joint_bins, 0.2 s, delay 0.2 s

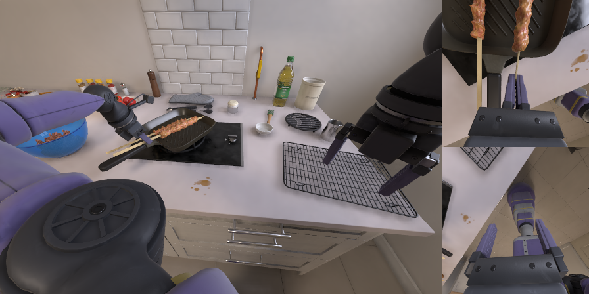R joints 119 3 -89 72 -67 100 -109, 352 49 241, 0 0 -100, 0 -100 0, 68. L joints 77 127 -85 91 109 -62 -27, 149 535 110, 35 7 -94, 19 -98 0, 2. Torso joints 397. Camera 91 70 421, 48 58 -65, 77 -64 0

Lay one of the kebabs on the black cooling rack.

128 128 128 127 128 128 128 255 122 116 139 151 120 134 145 11 128
